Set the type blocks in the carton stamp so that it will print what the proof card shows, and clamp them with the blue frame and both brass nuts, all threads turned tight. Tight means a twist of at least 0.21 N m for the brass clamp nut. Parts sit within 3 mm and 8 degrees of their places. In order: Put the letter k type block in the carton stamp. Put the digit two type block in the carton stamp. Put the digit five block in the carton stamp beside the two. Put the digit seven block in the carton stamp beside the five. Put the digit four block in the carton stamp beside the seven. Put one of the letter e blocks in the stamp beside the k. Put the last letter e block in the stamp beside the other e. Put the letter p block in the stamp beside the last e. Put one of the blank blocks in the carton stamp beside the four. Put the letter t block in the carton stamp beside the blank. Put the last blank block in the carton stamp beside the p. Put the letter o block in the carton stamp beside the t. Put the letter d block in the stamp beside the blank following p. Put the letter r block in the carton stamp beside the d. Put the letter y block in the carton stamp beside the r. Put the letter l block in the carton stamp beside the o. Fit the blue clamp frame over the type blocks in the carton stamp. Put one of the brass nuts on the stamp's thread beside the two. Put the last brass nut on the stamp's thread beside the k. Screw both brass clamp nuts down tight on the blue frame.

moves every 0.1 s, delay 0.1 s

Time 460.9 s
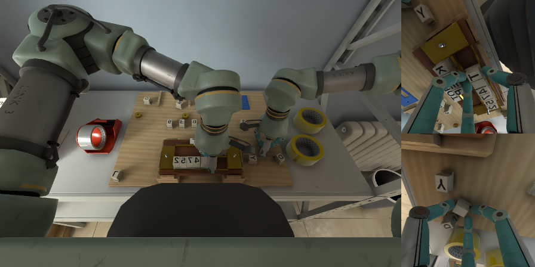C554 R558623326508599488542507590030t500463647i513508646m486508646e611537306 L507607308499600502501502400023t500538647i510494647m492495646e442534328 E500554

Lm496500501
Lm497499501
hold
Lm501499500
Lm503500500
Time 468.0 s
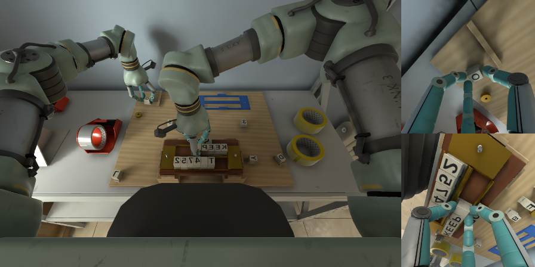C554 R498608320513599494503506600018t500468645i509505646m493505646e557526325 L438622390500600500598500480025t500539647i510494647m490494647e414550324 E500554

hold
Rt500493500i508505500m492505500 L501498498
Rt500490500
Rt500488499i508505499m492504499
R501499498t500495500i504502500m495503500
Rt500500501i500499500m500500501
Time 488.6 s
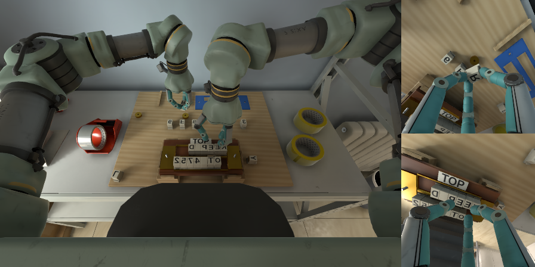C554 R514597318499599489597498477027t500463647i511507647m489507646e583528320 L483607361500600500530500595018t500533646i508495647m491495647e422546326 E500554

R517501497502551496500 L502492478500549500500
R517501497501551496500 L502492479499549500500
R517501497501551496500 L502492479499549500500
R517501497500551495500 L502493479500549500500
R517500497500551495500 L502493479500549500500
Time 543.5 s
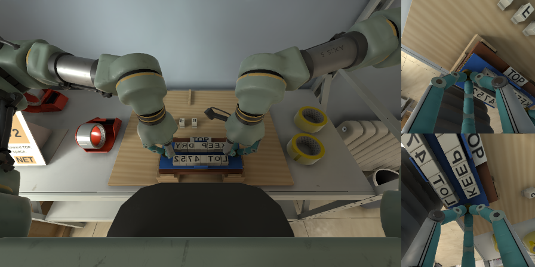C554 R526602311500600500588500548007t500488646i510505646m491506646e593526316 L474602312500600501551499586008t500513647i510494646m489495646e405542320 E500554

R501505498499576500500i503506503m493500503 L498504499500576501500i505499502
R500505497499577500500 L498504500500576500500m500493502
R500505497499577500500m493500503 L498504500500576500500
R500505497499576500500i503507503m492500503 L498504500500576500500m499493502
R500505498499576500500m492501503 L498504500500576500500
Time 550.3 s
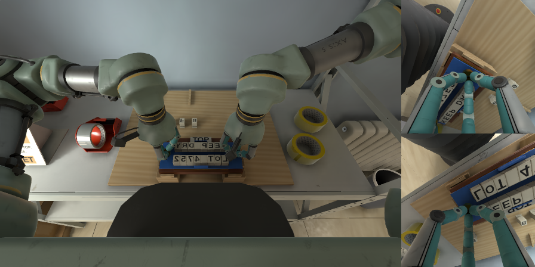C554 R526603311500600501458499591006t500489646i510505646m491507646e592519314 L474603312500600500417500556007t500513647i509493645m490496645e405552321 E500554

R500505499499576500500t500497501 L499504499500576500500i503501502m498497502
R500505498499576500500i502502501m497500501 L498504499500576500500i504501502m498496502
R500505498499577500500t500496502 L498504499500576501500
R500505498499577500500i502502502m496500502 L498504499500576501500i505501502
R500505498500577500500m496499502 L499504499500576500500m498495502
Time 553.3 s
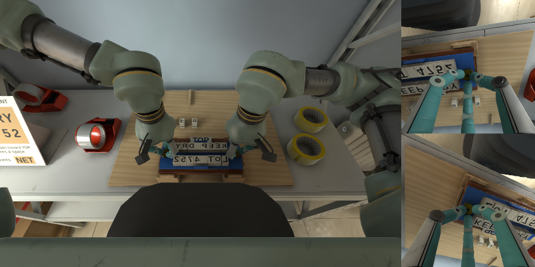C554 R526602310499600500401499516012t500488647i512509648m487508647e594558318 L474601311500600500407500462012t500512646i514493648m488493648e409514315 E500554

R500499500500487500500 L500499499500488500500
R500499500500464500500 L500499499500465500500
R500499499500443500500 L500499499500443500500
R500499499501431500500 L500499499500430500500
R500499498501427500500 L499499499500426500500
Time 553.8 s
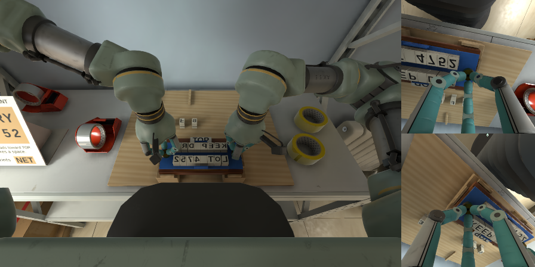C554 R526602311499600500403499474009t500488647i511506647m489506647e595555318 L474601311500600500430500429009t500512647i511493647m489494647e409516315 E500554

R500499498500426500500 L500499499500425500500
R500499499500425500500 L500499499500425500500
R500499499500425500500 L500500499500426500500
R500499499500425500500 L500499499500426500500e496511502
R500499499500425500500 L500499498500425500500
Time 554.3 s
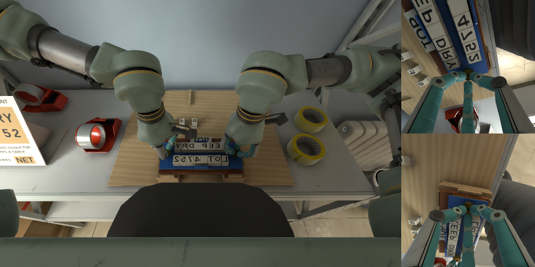C554 R526602311500600500476500403009t500488647i511506647m489506647e596545318 L474602311500600500529500404009t500512647i511493647m489494647e407521316 E500554

R500499499500425500500 L500499498500425500500
R500498499500425500500 L500499498500425500500
R500498499500426501500 L500499499500425500500
R500499499500426501500 L500499499501425500500
R500499499500426501500 L501499499501425500500
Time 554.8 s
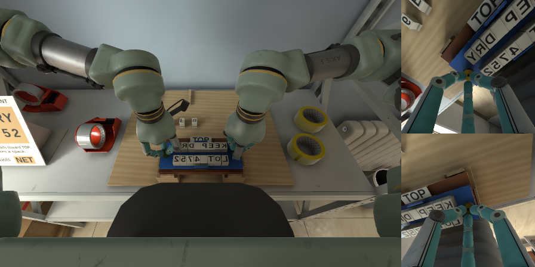C554 R526601311500600499574500433009t500488647i511506647m489506647e595537317 L474601311500600500598500480009t500512647i511493647m489494647e406526317 E500554

R500499499500425500500 L501500498500425500500
R500499498500425500500 L500499499500425500500
R500499498500425500500 L500499499500425500500
R500499499500425500500 L500499499500426500500
R500499499500425500500 L500499499500426500500
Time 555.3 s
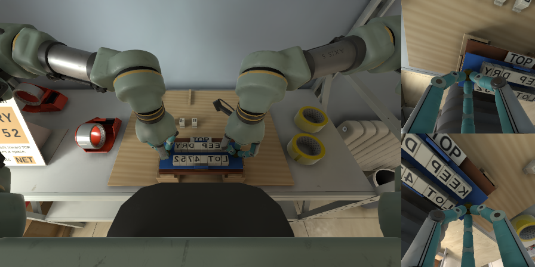C554 R526601310501600499594500533009t500488647i511506647m489506647e595530316 L474601311500600500564500577009t500512647i511493647m489494647e405533319 E500554

R500499499500425500500 L500499499500425500500
R500499499500425501500 L500499499500425500500
R500498499500425501500 L500499498500425500500
R500499499500425500500 L500499498500425500500e502518502
R500499498500426500500 L500499498500425500500
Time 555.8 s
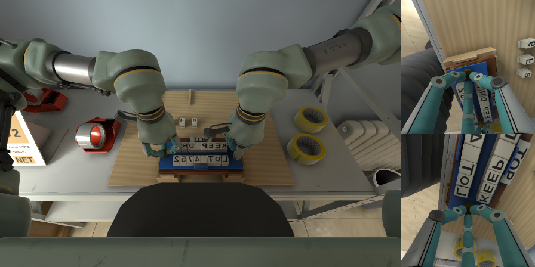C554 R526601311500600500516500599009t500488647i511506647m489506647e594524315 L474601311500600500463500593009t500512647i511493647m489494647e405542320 E500554

R500499498500425500500 L500500499500425500500
R500501499500425500500 L500502499500426500500
R500502499500425500500 L500503499500426500500
R500504499500438500500 L501504499500438500500
R500505499500461500500 L500506499500461500500
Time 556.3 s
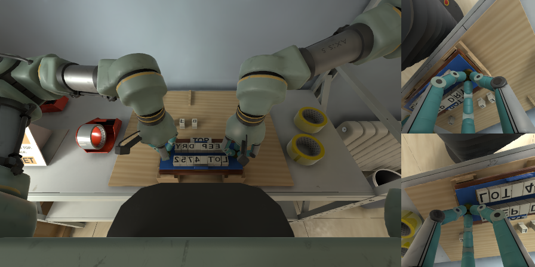C554 R526603311500600500421500561009t500488647i511506647m489506647e592519314 L474603311500600500401500512009t500512647i511493647m489494647e405551320 E500554

R500506499500495500500 L500505499500495500500
R500505499500531500500t500499500 L500505499500531500500t500500499
R500505499500557500500 L500505499499557501500
R500505499500571500500t500498501i501500501 L500504499499571501500
R501505499499575500500m499501501 L499504499500575501500i502500501m499498501
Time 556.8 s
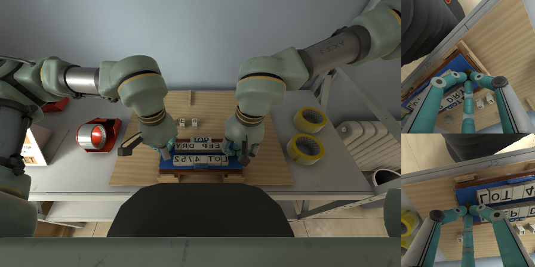C554 R526603311500600501432499573007t500489646i510505646m490506646e592520315 L474604312500600500404500528008t500513647i509494646m490496646e405553321 E500554

R501505499499576500500i501501501 L499504499500576500500
R501505498499576500500t500497502i502502502 L499504499500576500500i503500502m499497502
R500505498500576500500m498500502e503518503 L499504499500576501500m499496502
R500505498500577500500 L499504499500576501500
R500505498500577500500t500496502m497500502 L499504499500576501500m498496502
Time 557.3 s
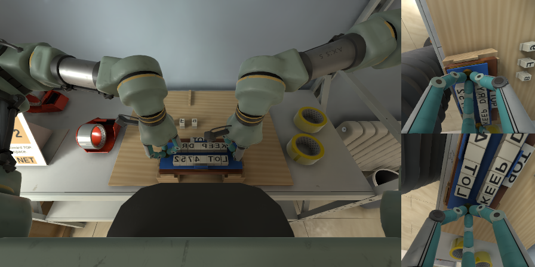C554 R526603311500600501531499595007t500489646i510505646m491507646e593526316 L474603312500600500478500598007t500513646i509493646m490495646e405543321 E500554

R500505498499577500500i502503502 L499504499500576500500i504500502m498495502
R500506498499576500500 L499505499500577500500e500481498
R500506498499576500500m496499502 L499505499500577500500e501482498
R500506498499576500500t500495503i502503502 L499505499500577500500i505501503m498495503e502480497
R500506498499576500500m495499502 L499505499500576500500e502484497
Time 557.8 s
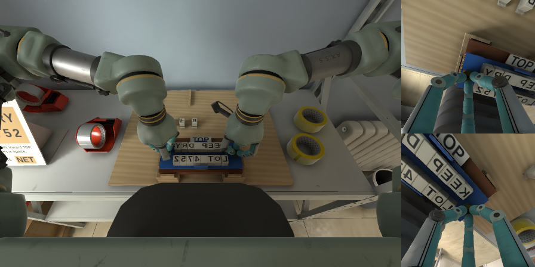C554 R526603311500600500598500518007t500489646i510505646m491507646e595532317 L474603312500600501575500566008t500513646i509493646m490495646e405534320 E500554

R500506498499577500500i502503502 L499505500500576500500m497494503
R500506498499577500500 L499505500500576500500
R500506498499577500500t500494502i502504502m495500502 L499505500500576500500i506502503
R500506498499576500500 L499505500500576500500
R500506498499576500500t500494502 L499505500500577500500i507502503m497494503
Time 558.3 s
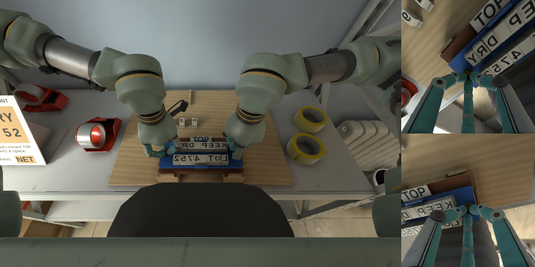C554 R526602311499600500562501422008t500488647i511505647m490505647e596540318 L474603312500600501594500465007t500513646i509494646m490495646e406526318 E500554

R500506498499576500500 L499505500499577500500i508501503
R500506499499577500500t500502499i502505502m495502502 L500505500499577500500m496493503
R500506499499577500500t500504498i502506502 L500505499499576500500i509501503
R500506499499576500500 L500505499500576500500t500499500
R500506499500576500500t500503498i502507502m495503502 L500505499500576500500
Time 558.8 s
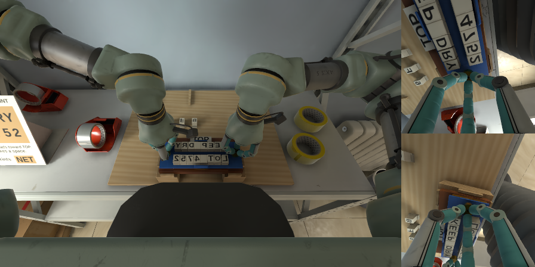C554 R526603311499600500461500408009t500486647i511505646m489505646e596549319 L474603312500600500514500401007t500513646i509494646m490495646e408521317 E500554

R500505499500576499500t500501499 L500505499500576500500i510500503m496493503e507488499
R500505498500577499500t500501500 L500505499499576500500t500499500
R500505498499577500500i501504502m498502502 L500505499499577500500m495493503
R499502498500564500500t500504498i495499498m505498498 L500502499499564500500i510499503
R500498499500541500500t500508496i490495495m510495495 L500497499500541500500
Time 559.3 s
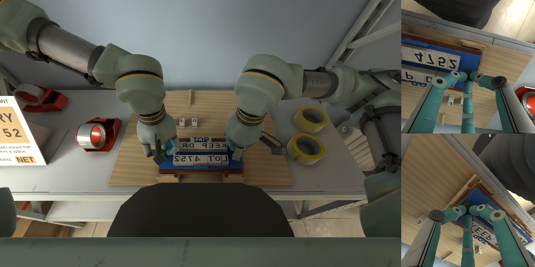C554 R527603311499600500400500490008t500487647i510505646m489506646e594559319 L474603312500600500420500441008t500513647i510495646m490494646e410515316 E500554

R500495499t500509495i490495494m510494494 L500495498m494493504
Rt500500501i504502502m497502502 L500495498i507498503
Rt500499501 L499496498500502500500i500499501m500502500
Li494500499m503506498
R500498498 Li492500497m504506497
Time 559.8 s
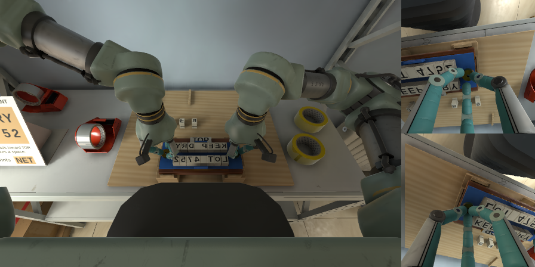C554 R526602311500600500401500515006t500488647i509506646m491505646e593561318 L474602311500600500407500462017t500512647i518494649m485489649e411513314 E500554

hold
hold
R500499499
R500499499500487500500 L500500499500487500500
R500499499500464500500 L500499499500465500500
R500499499500443500500 L500499499500443500500
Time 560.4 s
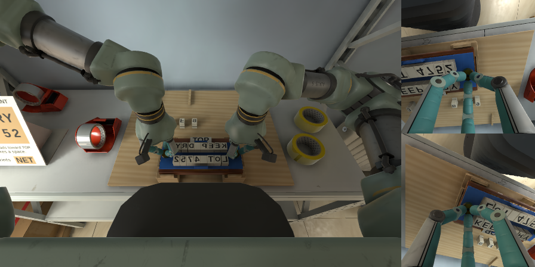C554 R526602311500600500401500513008t500488647i511506646m490506646e593561319 L474602311500600500408500460009t500512647i511494646m489493647e410513314 E500554

R500499499500431500500 L500499499500431500500
R500499499500427500500 L500500498500426500500e497510503
R499499499500425500500 L500500498500425500500
R500499499500425500500 L500499498500425500500
R500499499500425500500 L500499499500425500500
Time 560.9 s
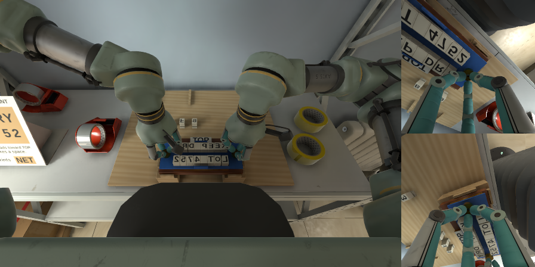C554 R526602311500600500430500429008t500488647i511506646m490506646e595552318 L474602311500600500476500403009t500512647i511493646m489493647e409516315 E500554

R500499499500426500500 L500499499500425500500
R500499499500426500500 L500499499500425500500
R500499499500426500500 L501499499500425500500
R500499499500425500500 L501499499500425500500
R500499499500425500500 L500499499500425500500e497512502
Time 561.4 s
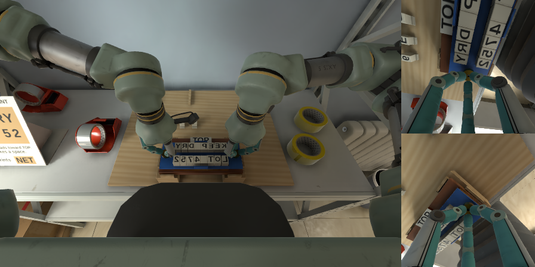C554 R526602311500600500529500404008t500488647i511506646m490506646e596543318 L474602311500600500574500433009t500512647i511493646m489493647e407522317 E500554

R500499498500425500500 L500499499500425500500
R500499498500425500500 L500499498500425500500
R500498499500425500500 L500499498500425500500
R500498499500425500500 L500499498500426500500
R500499499500426500500 L500499499500426500500
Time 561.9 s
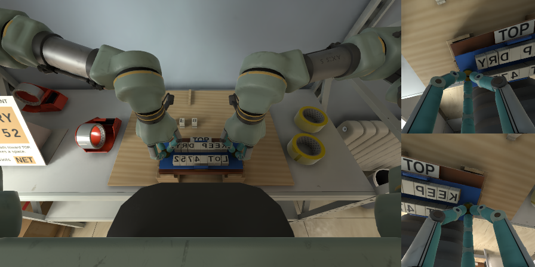C554 R526602311501600500598499480008t500488647i511506646m490506646e595534317 L474602311500600500594500534009t500512647i511493646m489493647e406527318 E500554

R500499499500426500500 L500499499500426500500
R500499499500426500500 L500499499500425501500
R500499499500425500500 L500499499500425501500
R500499498500425500500 L501499499500425500500
R500499498500425500500 L501499499500425500500
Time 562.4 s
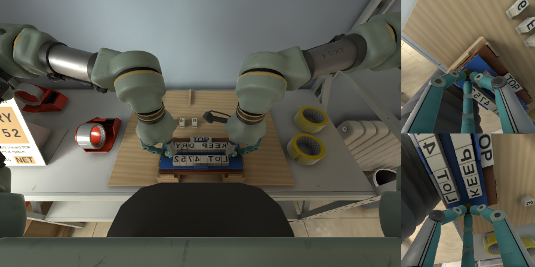C554 R526602311501600500564499576008t500488647i511506646m490506646e594527316 L474602311500600500516500599009t500512647i511493646m489493647e405534319 E500554

R500498498499425500500 L500499499500425500500e499517502
R500499499500425500500 L500500499500425500500
R500499499500425500500 L500500499500425500500
R500501499500425500500 L500501498500425500500
R500502499500426500500 L500503498500425500500
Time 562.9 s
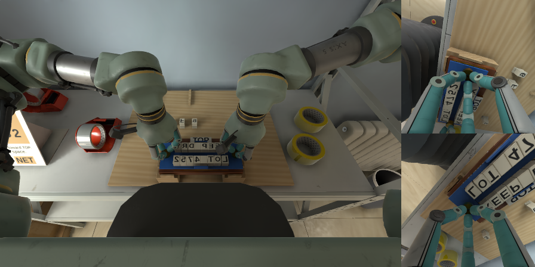C554 R526602311500600500463500593008t500488647i511506646m490506646e593522315 L474602311500600500420500561009t500512647i511493646m489493647e405542320 E500554

R500504499500438500500 L500504498500438500500
R500506499500461500500 L500506499500461500500
R500506499500495500500 L500505499500496500500
R500506499500531500500 L500505499500531500500t500501500
R500506500500557500500t500498501m499501501 L500505499500557501500
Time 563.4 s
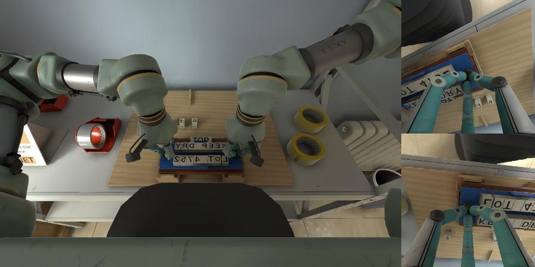C554 R526603311500600501410500543008t500489646i510507646m490506646e592519315 L474603312500600500400500490008t500511646i511494646m490493646e405550321 E500554

R500506500499570500500 L500505500500570501500t500502501
R500506500499575500500i501499501 L500505500500575501500i501500501
R500506499500576500500 L500505500499576500500t500503501
R500506499500577500500t500497501m498501501 L500505500499577500500t500503502i501500502m499499502
R500506499500576500500 L499505500499576500500m499498502e501479497
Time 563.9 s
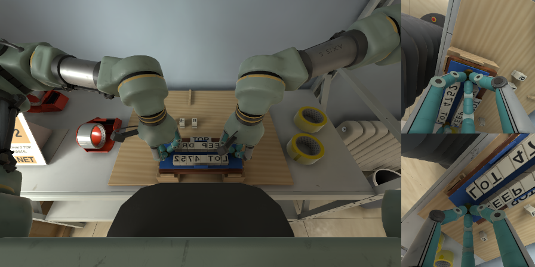C554 R526603312500600500478500598007t500489646i510506646m490506646e593524316 L474603312500600500431499572007t500511646i510494646m490495646e405542321 E500554

R500506499500576500500t500497502i501500502 L499505500500576500500t500502501i501500501m500499501e501479497
R501505499500576500500i502501502m497501502 L499505500500576500500t500497499i496503498m505502498
R501505499500577500500t500496502 L500505500500577500500t500495498i493505496m507503496
R501506499499577500500t500496502 L500505500500577500500t500497499i496503498m505502498
R500506498499577500500i503502502 L499504498500577500500t500500501i499501499m501500499
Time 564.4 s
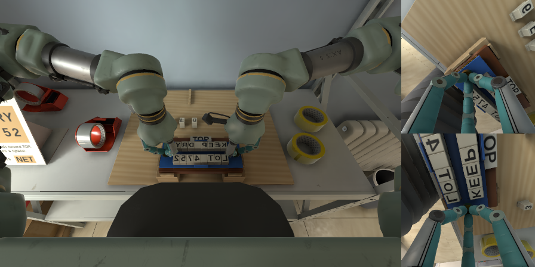C554 R526602312500600501575499566007t500489646i510505646m490506646e595531317 L474603312500600500531500595001t500509645i507496645m493496645e406533320 E500554

R500506498500576500500t500496502 L499503497500576500500t500502501i501500500m499499500
R500506498500576500500i503503502m496500502 L499503497500576500500i501499501m499499501
R500506498500576500500m496500502 L499503497500576501500t500503501i502499501m499499501
R500506498499577500500t500495502 L499503498500576501500t500502501i501500501
R499506498499577500500i504504502m495500502 L499504498500577501500t500501501i500501500m501500500e505485499
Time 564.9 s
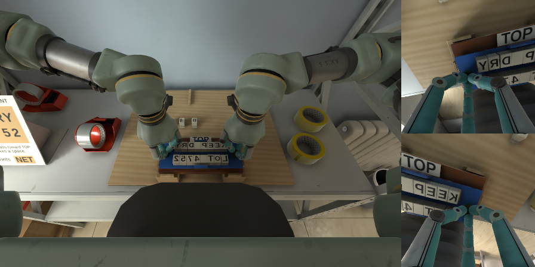C554 R526602311500600500594500465007t500488646i510505646m490507646e596539318 L474603312501600501598499518001t500508644i507495644m493496644e406526318 E500554

R499506499499577500500t500495502 L498504499499577501500t500499500i498502499m503501499e505485498
R499506499499576500500t500495503 L498504499499577500500e505484497
R499506499500576500500i503505503m494500503 L498504499499576500500e505488498
R499506499499576500500 L498503499500576500500m502500500
R500506499499576500500t500494503 L498503499500576500500t500500501i499501500
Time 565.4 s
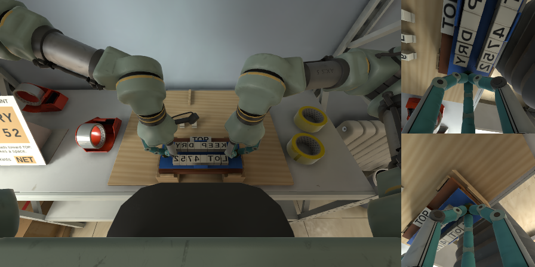C554 R526603312499600500514500401008t500488646i511505646m490506646e596548319 L474603312501600500562500422000t500508644i507496644m493497644e408520317 E500554

R500506499499577500500i503505502 L498503499500576500500t500501501m501500500
R500507499499577500500i503506502 L498504500500576501500
R499507499499577500500 L499504500500576501500t500502501i501500500m499499500
R499507499499576500500 L499504500500576500500i501499501m499499501
R499507499499576500500t500494502m494501502 L499504500500576500500t500503501i502499501m498498501
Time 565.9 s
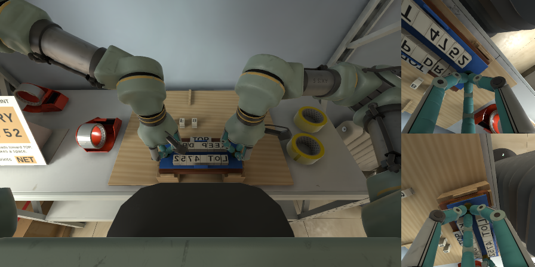C554 R526603312499600501419500441008t500488647i511506647m490506647e595558319 L474604312500600500461500408000t500508644i507496644m493497644e411515317 E500554

R500504499499564500500 L499501501500563500500t500501501i500500501m500499500
R500499499499541500500t500494502 L499496501500541500500t500500501i499501500m502500500
R500497499 L499494501t500498499i496502498m504502498
R500496499t500498501 L500494499t500497499
Rt500504498i502502501m499501500 L500495498t500504502i504498502m496498502
